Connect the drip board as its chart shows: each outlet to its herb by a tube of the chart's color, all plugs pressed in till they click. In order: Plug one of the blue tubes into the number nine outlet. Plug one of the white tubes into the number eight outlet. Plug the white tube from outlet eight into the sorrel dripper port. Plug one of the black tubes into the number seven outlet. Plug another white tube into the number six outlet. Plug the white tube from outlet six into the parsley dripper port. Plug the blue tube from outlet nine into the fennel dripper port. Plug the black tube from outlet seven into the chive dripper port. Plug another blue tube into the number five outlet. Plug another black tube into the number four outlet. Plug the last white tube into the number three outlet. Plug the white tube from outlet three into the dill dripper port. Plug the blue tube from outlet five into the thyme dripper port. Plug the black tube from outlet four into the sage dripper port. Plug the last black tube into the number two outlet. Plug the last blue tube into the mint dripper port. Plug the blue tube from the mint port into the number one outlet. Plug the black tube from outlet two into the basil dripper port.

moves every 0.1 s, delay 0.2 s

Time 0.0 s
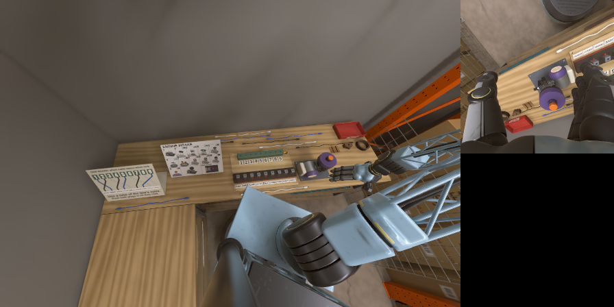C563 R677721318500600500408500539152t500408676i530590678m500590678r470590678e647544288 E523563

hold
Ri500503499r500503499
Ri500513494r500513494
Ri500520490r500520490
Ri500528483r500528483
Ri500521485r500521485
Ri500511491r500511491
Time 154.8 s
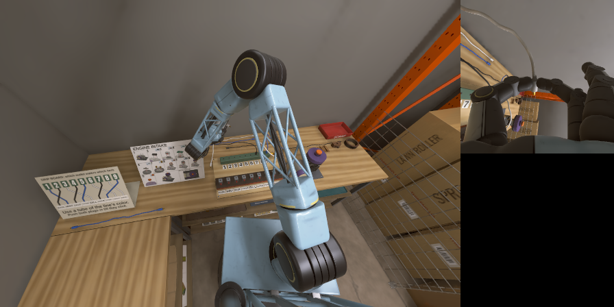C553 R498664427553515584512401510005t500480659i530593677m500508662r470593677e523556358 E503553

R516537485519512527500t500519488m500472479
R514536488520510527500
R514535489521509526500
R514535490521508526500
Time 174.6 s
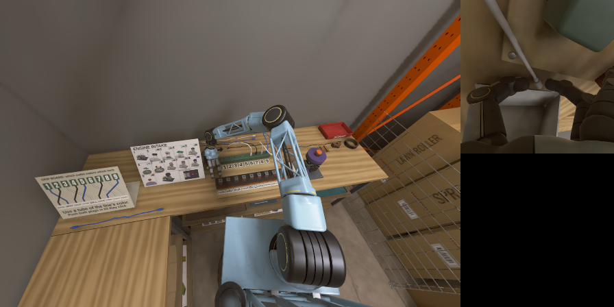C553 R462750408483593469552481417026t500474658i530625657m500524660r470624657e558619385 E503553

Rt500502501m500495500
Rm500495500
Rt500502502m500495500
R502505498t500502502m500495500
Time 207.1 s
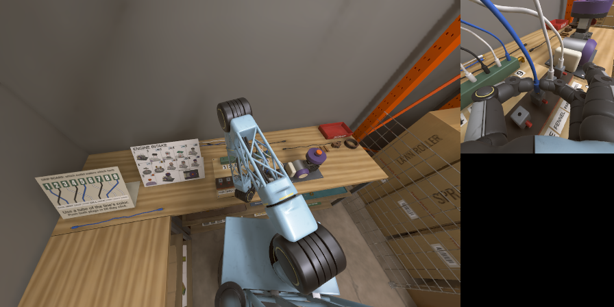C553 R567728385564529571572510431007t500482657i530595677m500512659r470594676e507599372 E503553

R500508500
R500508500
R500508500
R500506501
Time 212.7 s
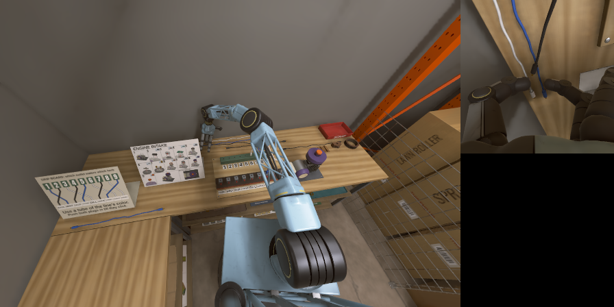C553 R459736462488599495486493401023t500476658i530624657m500523660r470623658e533620383 E503553

hold
R502511501499506500500
R503522501498511500500
R503527501498512500500
R501524500498511501500
R501519499499507501500
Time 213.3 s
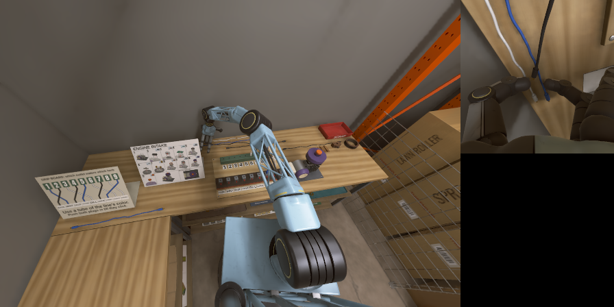C553 R459741462488599494478491403023t500476658i530624657m500523660r470623658e532624383 E503553

R500514500
R500507501
R500502500
hold
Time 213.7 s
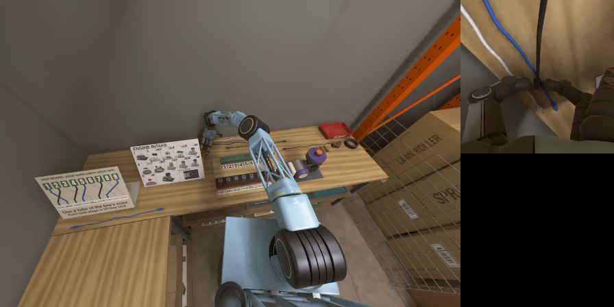C553 R460750462487599493467489406023t500476658i530624657m500523660r470623658e531631383 E503553

hold
hold
Rt500503500m500496500
Rt500505500m500495500
Rm500495500
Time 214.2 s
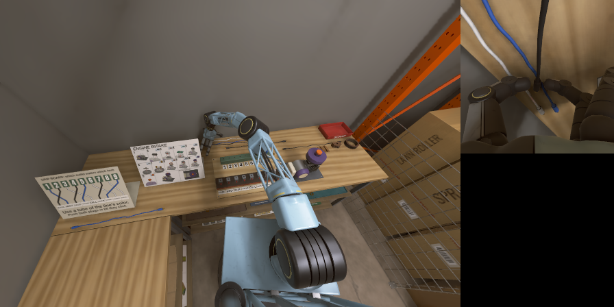C553 R460751462487599494468490406023t500476658i530624657m500523660r470623658e531631383 E503553

R500500500t500504500m500495500
Rt500503500m500495500
Rt500503500m500495500
Rt500504500m500495500
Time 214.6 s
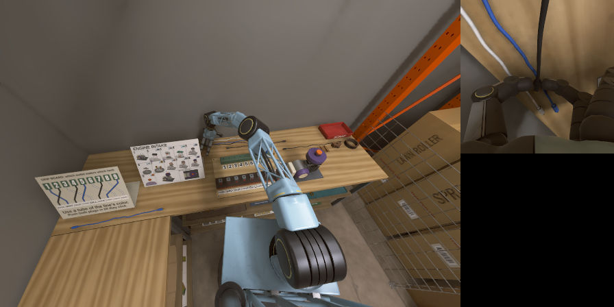C553 R460751462487599494468490406013t500480658i530624657m500517660r470623658e531632383 E503553

Rt500502498m500496497r500501499
Rt500507494i500497503m500487491r500498502
Rt500513491i500493506m500478485r500494505
Rt500514491i500491508m500477485r500491507
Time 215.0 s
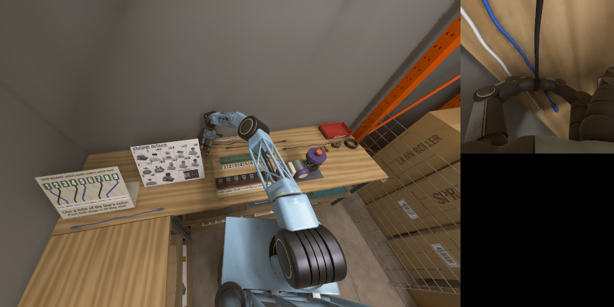C553 R460751462487599494468490406008t500482659i530624657m500514661r470623658e531632383 E503553

Rt500515491i500492506m500476485r500491507
Ri500492506r500494504
Ri500494504m500476484r500497502
Ri500498501
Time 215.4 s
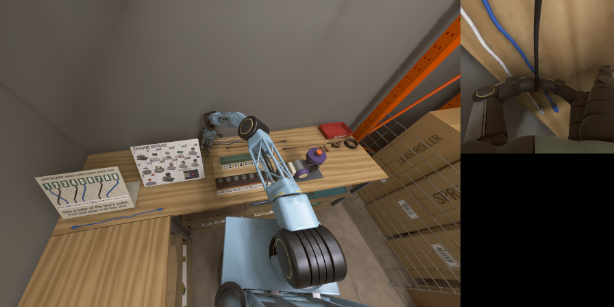C553 R460751462487599494468490406006t500483657i530615665m500512659r470612668e531632383 E503553

hold
hold
hold
Ri500504497r500502498
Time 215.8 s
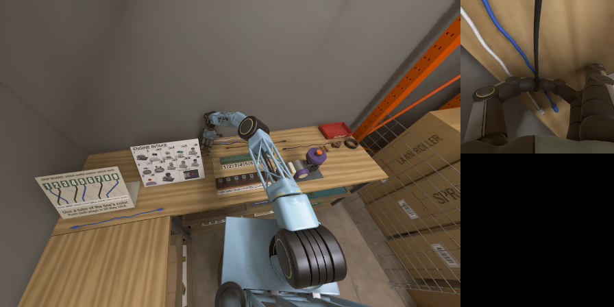C553 R460751462487599494468490406006t500483657i530604673m500512660r470606672e531632383 E503553

hold
hold
R500498500
R500495500
R501490500e499490501
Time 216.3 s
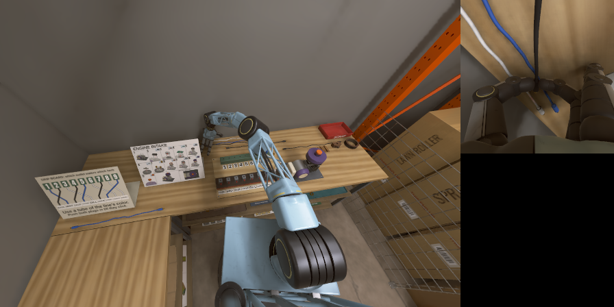C553 R460751462487599494468490406006t500483658i530602674m500512660r470602674e531631383 E503553

R501485500
R500481500
R500485499
R500492500
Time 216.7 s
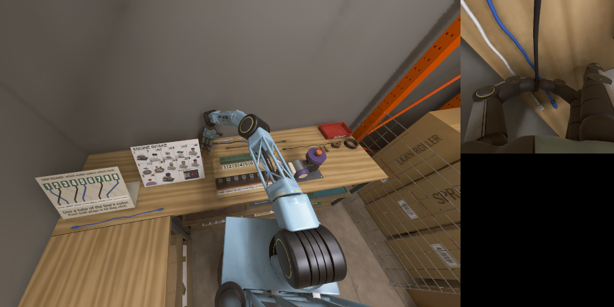C553 R460747463487599494468490406006t500483658i530602674m500512660r470602674e531628383 E503553

hold
hold
hold
hold
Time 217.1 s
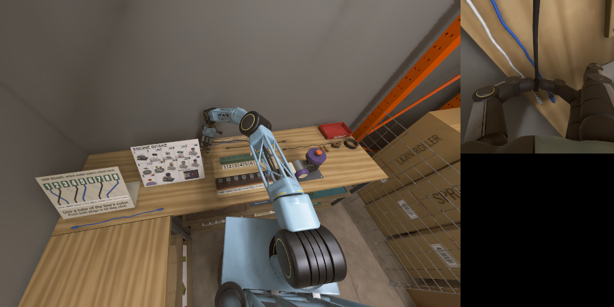C553 R460743462487599494468490406006t500483658i530602674m500512660r470602674e532625383 E503553

R506486497
R512473493501500499500
R519466487503497497500
R524469480505494495500
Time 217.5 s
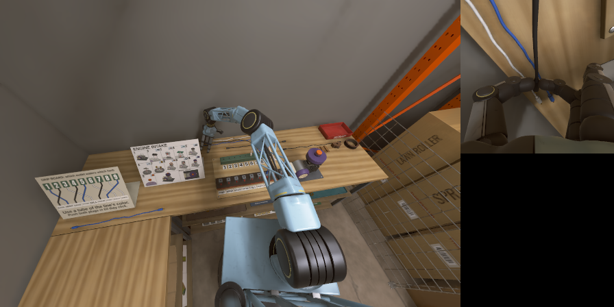C553 R462740461487599494468490406006t500483658i530601674m500512660r470602674e534623383 E503553

R528474475508492493500
R530478470509491491500e517442487
R531481468510489489500e507444483
R530482469510488487500e495444479
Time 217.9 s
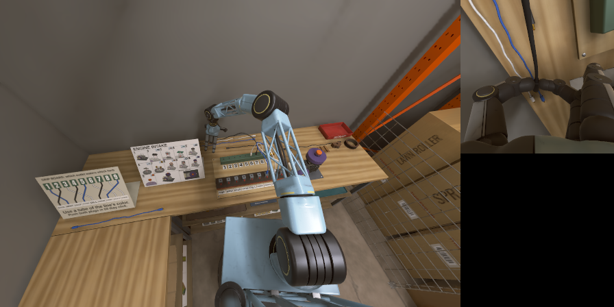C553 R474726451497600506478505403006t500483658i530601674m500512660r470602674e545592380 E503553

R530481468511487485500
R531482466511486483500
R532482465511485481500
R534483463512484478500
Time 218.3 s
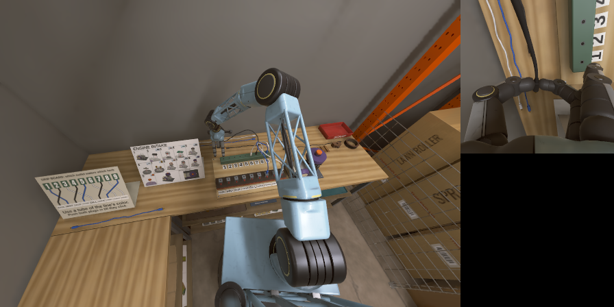C553 R486719439512597522498522403006t500483657i530601674m500512660r470602674e543573373 E503553

R535484461512484475500
R534485461511485474500
R534488461510487473500
R535491460509488472500
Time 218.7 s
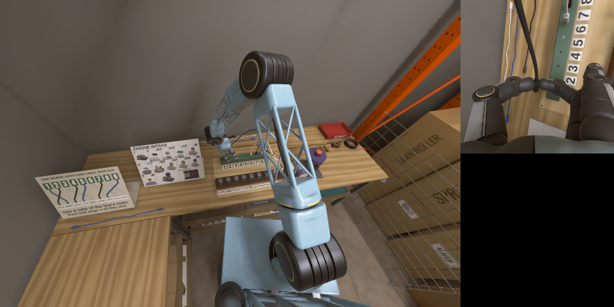C553 R502712423533584544530534411006t500483657i530601674m500512660r470602674e528555359 E503553

R535494458509489471500
R537497455508490470500
R538500453507492470500
R540504450507494470500
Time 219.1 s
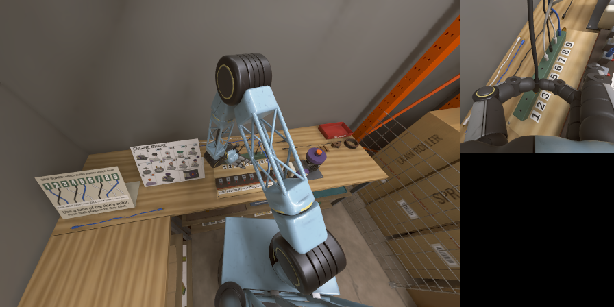C553 R518708405552560562559527424006t500483657i530601674m500512660r470602674e511553351 E503553

R537510453506495473500
R529520465505497480500
R524528475504499485500
R524531484502500490500
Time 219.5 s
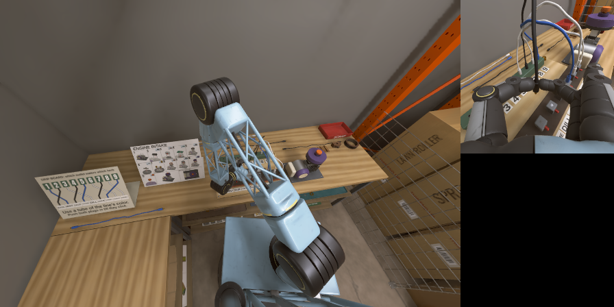C553 R535709385562532571574507433005t500483657i530601674m500512659r470602674e492569351 E503553

R528528495501500495500
R530519503
R528509505500501500500
R518502503
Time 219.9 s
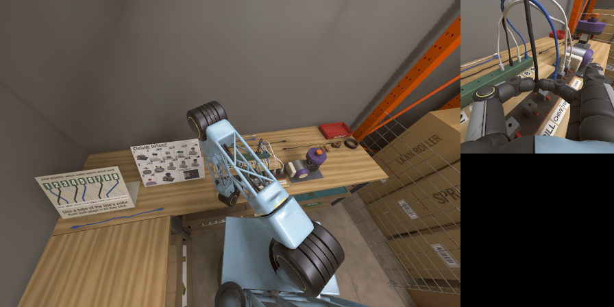C553 R547721380565522573575500434006t500483657i530601674m500512660r470602674e483593356 E503553

R509499501
hold
R500500500
hold
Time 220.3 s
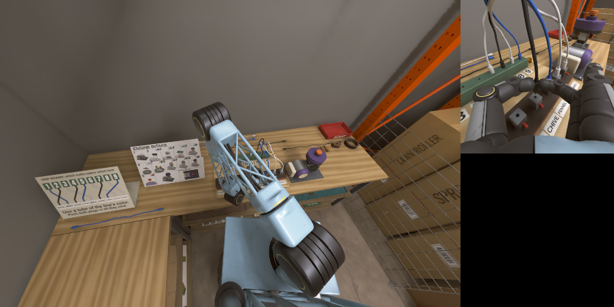C553 R553722382565522572574500433006t500483657i530601674m500512660r470602674e486597360 E503553

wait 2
R500505500
R501510501
R501510501
R501506501
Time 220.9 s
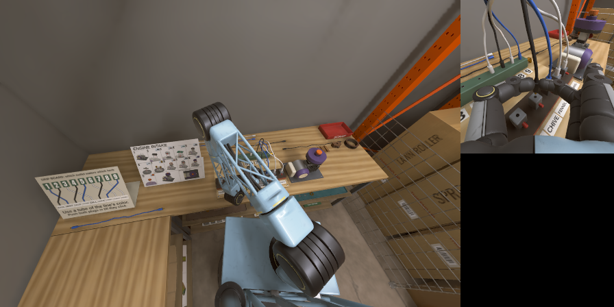C553 R553723382565522572574500433006t500483657i530601674m500512660r470602674e486597360 E503553

R501504500
R501503501
R500503501
R500503500
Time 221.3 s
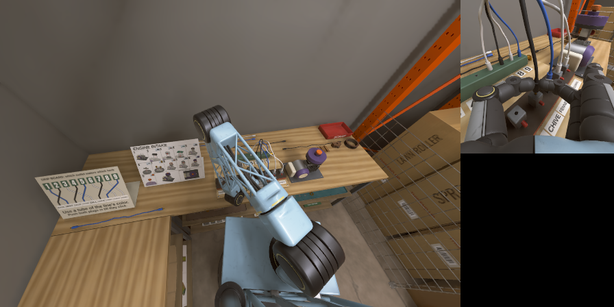C553 R554727382565522572574500433006t500483657i530601674m500512660r470602674e486601361 E503553

hold
hold
hold
R500503499
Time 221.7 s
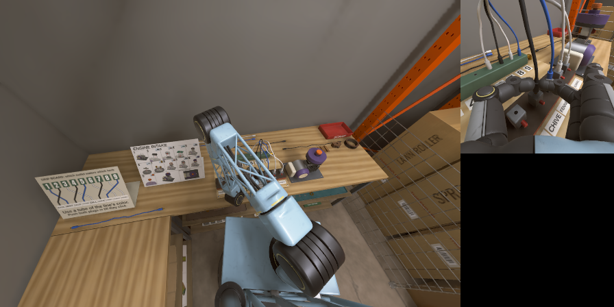C553 R554728382565522572574500433005t500483657i530601674m500512660r470602674e486602361 E503553

R499505499
R499507499
R499507499
R499508499
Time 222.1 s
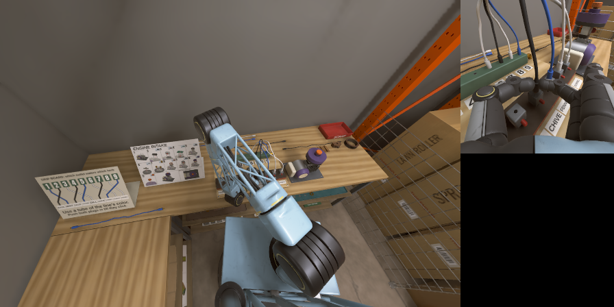C553 R554729382565522572574500433005t500483657i530601674m500512660r470602674e486603362 E503553

R500509499
hold
hold
R500504499
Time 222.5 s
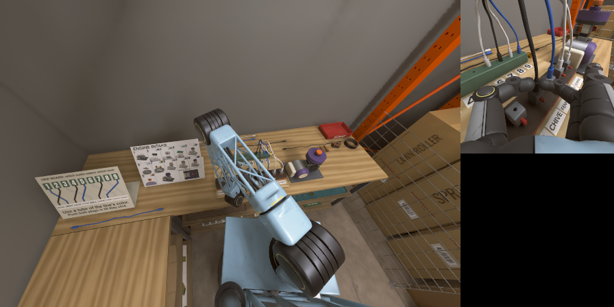C553 R554730382565522572574500433005t500483657i530601674m500512659r470602674e486605362 E503553

R500502499
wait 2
R500501499t500508496i500503498m500487493r500503498
R500499499t500501500i500501500m500499500r500501500
Rt500499500m500501500
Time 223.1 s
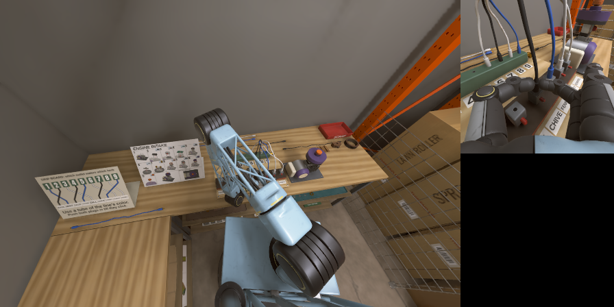C553 R554730382565522572574500433005t500483657i530601674m500512660r470602674e486605362 E503553

hold
Rt500499499m500501499
R499499499t500499499
R492498493t500496500i500504498m500505500r500504498
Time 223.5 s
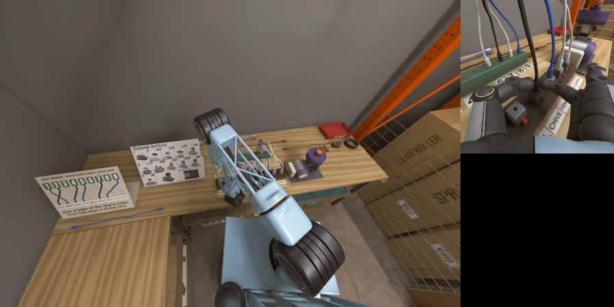C553 R554730382565522572574500433009t500482658i530602674m500514660r470602674e486604362 E503553

R481497486t500496500
R464495484t500498500i500511492r500511493
R450493485i500508495r500508495
R441491487t500501500i500514490r500514490
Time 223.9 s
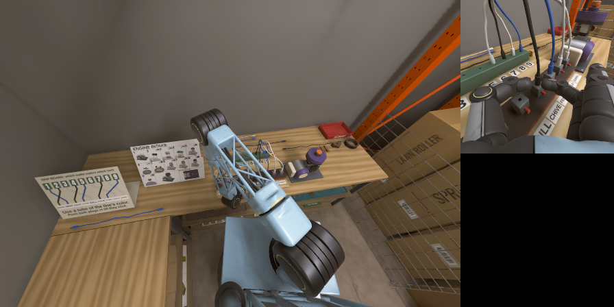C553 R545728377565523572574500433017t500478657i530605672m500518660r470606672e481602358 E503553

R440487489i500510492r500508494
R452473493501500504500i500506495r500507494
R467459498502501508500i500505496r500507494
R483454507502502511500r500507494
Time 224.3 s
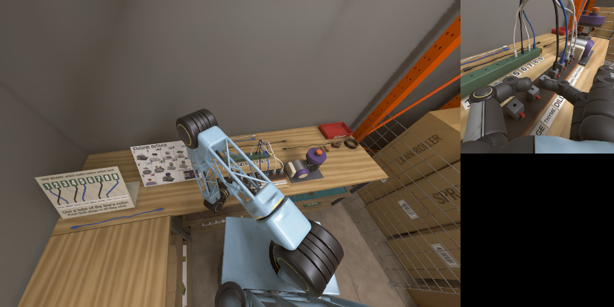C553 R523723372565523572574501433017t500479657i530616665m500519660r470617664e475596350 E503553

R493456517503502512500
R498459524503502513500i500505496
R501461527503503515500i500505496
R503462530503504516500
